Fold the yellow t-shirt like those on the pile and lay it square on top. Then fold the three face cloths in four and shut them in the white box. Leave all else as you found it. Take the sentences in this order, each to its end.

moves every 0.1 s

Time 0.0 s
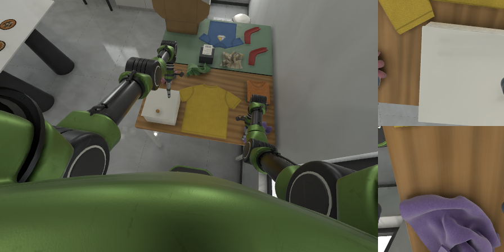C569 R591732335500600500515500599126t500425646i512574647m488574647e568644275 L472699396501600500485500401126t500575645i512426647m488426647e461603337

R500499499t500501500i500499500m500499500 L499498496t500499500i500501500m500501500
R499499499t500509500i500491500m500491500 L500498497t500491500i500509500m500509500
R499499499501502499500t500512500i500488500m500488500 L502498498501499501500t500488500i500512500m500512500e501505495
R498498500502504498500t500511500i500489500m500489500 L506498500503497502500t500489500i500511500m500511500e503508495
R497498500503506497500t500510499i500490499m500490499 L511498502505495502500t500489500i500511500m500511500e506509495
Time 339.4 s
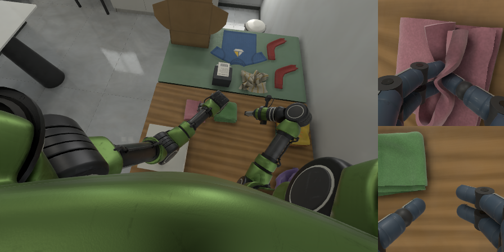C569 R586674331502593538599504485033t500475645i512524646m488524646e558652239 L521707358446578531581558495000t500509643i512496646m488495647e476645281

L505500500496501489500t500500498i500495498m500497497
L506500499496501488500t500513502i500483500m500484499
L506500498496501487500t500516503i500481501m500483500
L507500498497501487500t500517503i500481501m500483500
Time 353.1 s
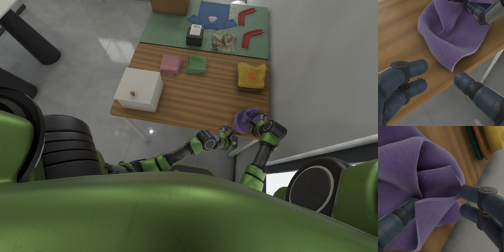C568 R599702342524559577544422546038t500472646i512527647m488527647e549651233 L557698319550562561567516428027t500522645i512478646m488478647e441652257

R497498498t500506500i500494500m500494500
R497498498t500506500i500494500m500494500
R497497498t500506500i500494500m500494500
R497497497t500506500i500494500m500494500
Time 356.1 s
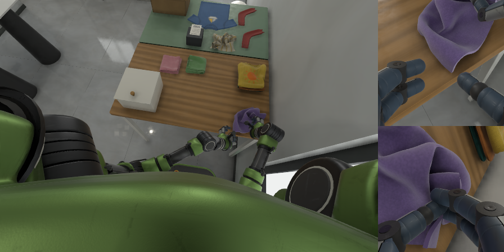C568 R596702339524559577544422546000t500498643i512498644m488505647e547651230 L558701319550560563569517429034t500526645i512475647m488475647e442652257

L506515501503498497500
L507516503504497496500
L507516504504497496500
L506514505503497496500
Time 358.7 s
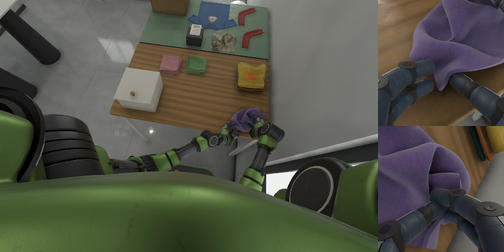C568 R596702339524559577544422546000t500498643i512498644m488505647e547651230 L564710331550553569573516434015t500518645i512486647m488486647e452652263

Lt500496500i500505500m500505500
Lt500496500i500505500m500505500
Lt500496500i500505500m500505500
Lt500496500i500505500m500505500
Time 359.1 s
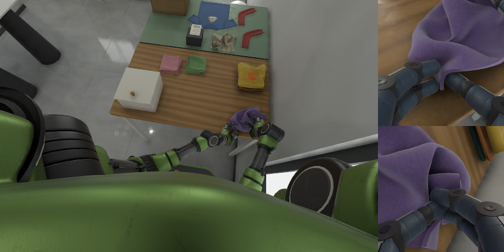C568 R596702339524559577544422546000t500498643i512498644m488505647e547651230 L564710331550553569573516434004t500513645i512491647m488491647e452652263

Lt500496500i500505500m500505500
Lt500496500i500505500m500506500
Lt500495500i500505500m500506500
Lt500495500i500506500
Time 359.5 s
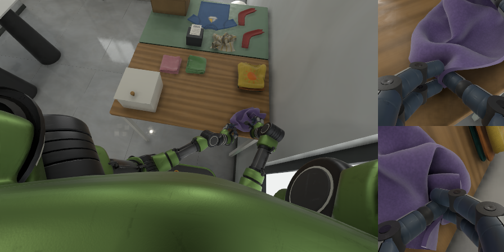C568 R596702339524559577544422546000t500498643i512498644m488505647e547651230 L564710331550553569573516434000t500510646i512495648m488496648e452652263

Lt500494499
Lt500490496i500509496m500510496
Lt500477488i500519490m500520490
Lt500468479i500527484m500527484
L500499499t500467478i500527483m500526483
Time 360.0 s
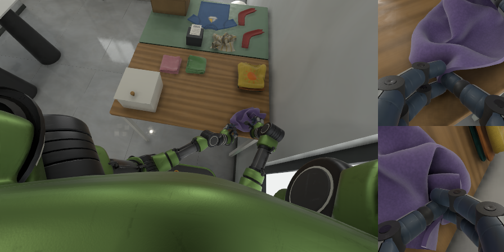C568 R596702339524559577544422546000t500498643i512498644m488505647e547651230 L564710331550553569573516434000t500507645i512497647m488501646e452652263

L501499498t500469479m500524484
Li500526484m500523485
L501499498
L502499497
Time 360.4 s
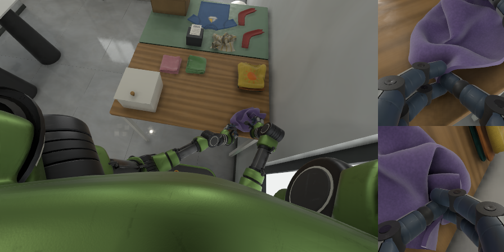C568 R596702339524559577544422546000t500498643i512498644m488505647e547651230 L565710331550553569573516434000t500507645i512497647m488501646e453651263

hold
L502500497
hold
L502500497
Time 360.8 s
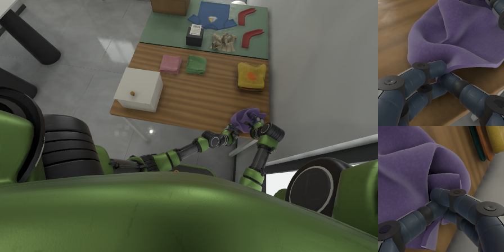C568 R596702339524559577544422546000t500498643i512498644m488505647e547651230 L566711330550553569573516434000t500507645i512497647m488501646e453651264

hold
L502499497
hold
L502499497
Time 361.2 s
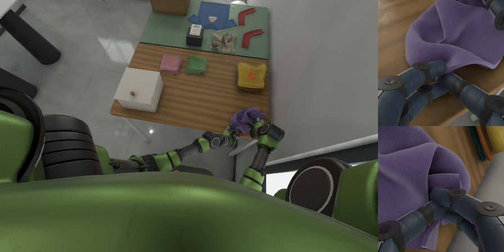C568 R596702339524559577544422546000t500498643i512498644m488505647e547651230 L567710330550553569573517434000t500507645i512497647m488501646e453651264

hold
L501500497
hold
L500499499
Lt500471481m500522486
Lt500476485i500521488m500518489
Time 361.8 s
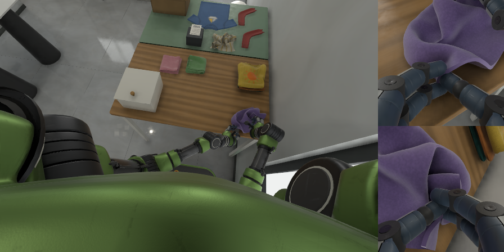C568 R596702339524559577544422546000t500498643i512498644m488505647e547651230 L567711329550553569573516434000t500507645i512497647m488501646e454651264

Lt500477487i500520489m500517490
Lt500476486
Li500521488m500518489
L498499499t500475485i500522488
R499498499501501501500 L497498499m500519489
R499495499501503503500 L495495500500501501500t500474484i500523487m500519488
R498492499502506506500 L493492502500501502500t500473484m500520488
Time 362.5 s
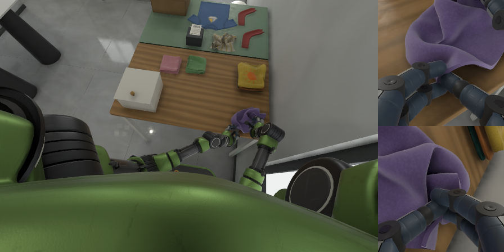C568 R596701339524559577546423544000t500498643i512498644m488505647e547651230 L566710329551553568572517433000t500507645i512497647m488501646e453651263

R498489499502508509500 L490489504501501502500t500473483
R497488499503510511500 L487486505501501502500i500524486m500521487
R497486499503511513500 L486485506501502503500t500472482
R496486499504511513500 L485484506501502503500i500525486
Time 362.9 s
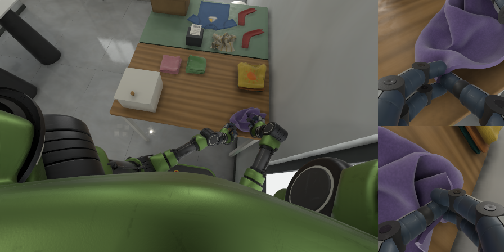C568 R595697339526560576561429535000t500498643i512498644m488505647e546651229 L562705331550554568571520432000t500507645i512497647m488501646e450652262

R496486499504511514500 L485485507501502503500t500471481i500525485m500522486
R495487499503511514500 L486485506502501503500i500526485
R495487500503511514500 L486485507502501503500t500470480m500523485
R495487501503511514500 L487485507
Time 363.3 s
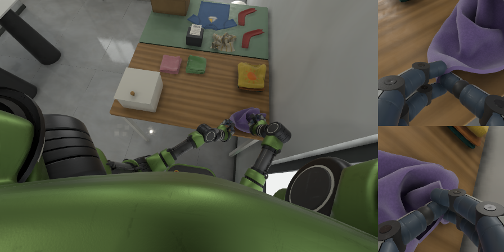C568 R594693339526561575576440523000t500499643i512498644m488505647e546651229 L557700334550555568568523431000t500507645i512497647m488501646e447652261

R495488501503511514500 L487485507501501502500
R494488501503511514500 L487486507501502502500
R494489501503511514500 L487486507501502503500
R494489500503511514500 L487486508501502503500m500522486
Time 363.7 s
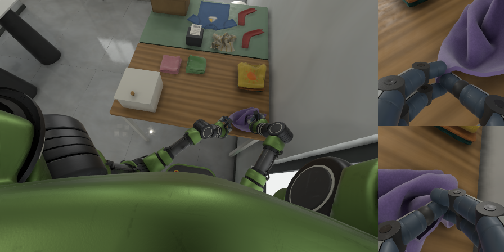C568 R592689340525563573588453510000t500499643i512498644m488505647e545651229 L553695337550555567566526430000t500507645i512497647m488502646e445652259

R494489501503511514500 L487485508502501502500
R493489501504511514500 L487486509502501502500
R493490502504511514500 L488486509502501502500
R493490502503511514500 L488486509501501502500
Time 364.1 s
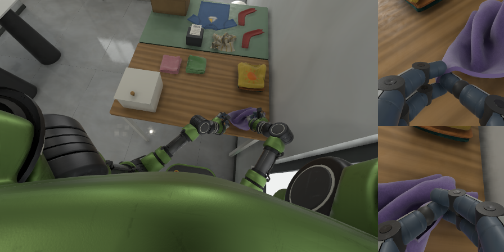C568 R590686341524565572595469495000t500499643i512498644m488505647e545650228 L549690340549555567564529429000t500507645i512497647m488502646e445652259

R492491503503511514500 L488487508501502503500
R492491503503511514500 L488486508
R492492503503510513500 L489488508501501502500
R494493502503508511500 L491490506501501502500
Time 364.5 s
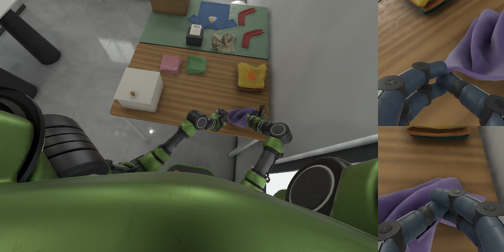C568 R587683342523566571597485482000t500499643i512498644m488505647e544650227 L545686343549556567562531428000t500507645i512497647m488502646e444652258

R495495501502506508500 L493493504
R497497501501504506500 L496494502501501501500
hold
R499499500501501501500 L499498500
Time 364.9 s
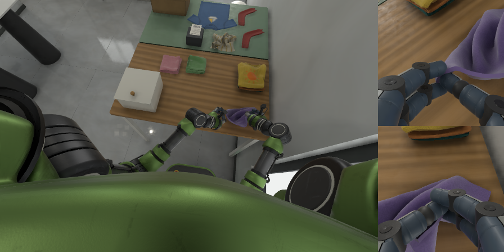C568 R586682343522567571597492477000t500499643i512498644m488505647e544650227 L544684344549556567561532428000t500507645i512497647m488502646e445652259

L499499500
hold
R499499499500500500500
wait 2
R499498499500501501500 L498499500
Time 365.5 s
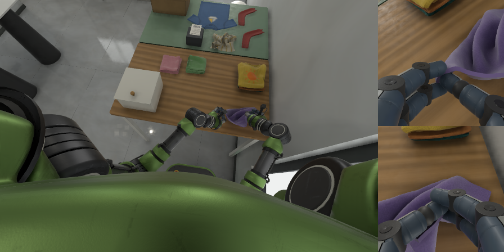C568 R586682343522567571597492477000t500499643i512498644m488505647e544650227 L544684344549556567561533428000t500507645i512497647m488502646e445652259

R498496500500501502500 L497497500
R497494500501503504500 L494494502501501501500
R495491501502504506500 L491491503
R493488502502505509500 L487488505502501502500
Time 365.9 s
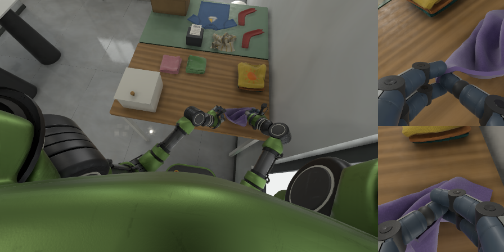C568 R585680343521567571596498473000t500499643i512498644m488505647e544650226 L542682346549556567560534427000t500507645i512497647m488502646e444652258

R491485503503506511500 L485485507502501502500
R490484503503507512500t500525483 L483483508502502502500
R489483503503507512500 L483482508502502502500
R489483503503507512500 L482482508502502502500
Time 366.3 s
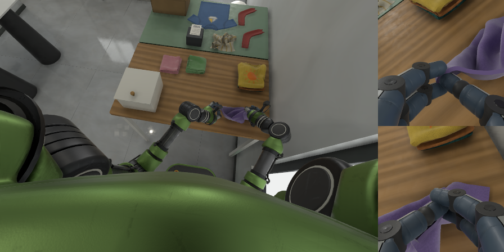C568 R582675345517568572593512466000t500500643i512498644m488505647e544650226 L536677349549555567558537427000t500507645i512497647m488502646e444652258

R489482503503507512500 L482482508502501502500
R489483503503507512500 L481481509502501502500
R488482504503507512500 L481481509502501502500
R488482504503507512500 L482480509503502502500
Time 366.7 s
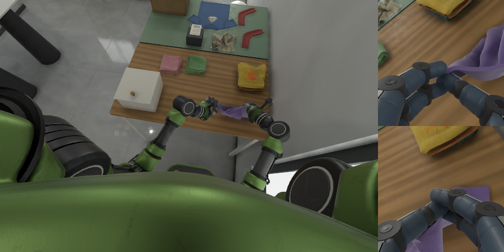C568 R578669346514568572587527458000t500500643i512498644m488505647e544650224 L529670352549555567555540427000t500507645i512497647m488502646e444652258

R488482505503507512500 L482480508503502502500
R488481505503507513500 L481480508502502502500
R488481505503507513500 L481480508502502502500
R487481505503507513500 L481480508502501503500
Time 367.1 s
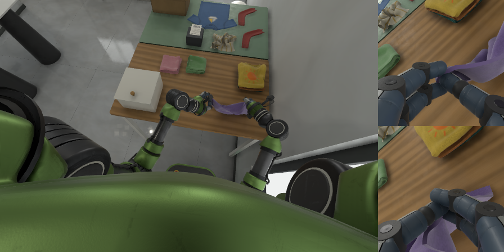C568 R574662348510567573578541452000t500500642i512497644m488505647e545650223 L523663355550554567552543426000t500507645i512498647m488502646e445652259

R486480505502507512500 L481480509503501503500
R486480505501506512500 L481480508503501503500
R486479506501506512500 L480479508502501502500
R486480506501506513500 L480479508502501503500
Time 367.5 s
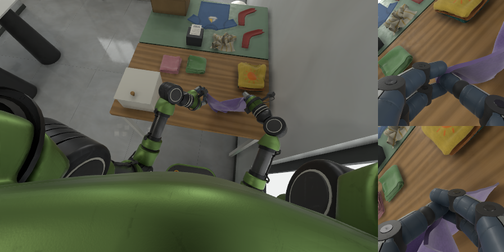C568 R569656351505567574567553447000t500500642i512497644m488505647e546650223 L516656358549554568550547427000t500507645i512498647m488502646e446652261

R486479506501507513500 L480478509502501503500
R486479506500507513500 L480478509503501503500
R485479506500507513500 L480478508503501502500
R485478507501507513500 L480478508503501503500
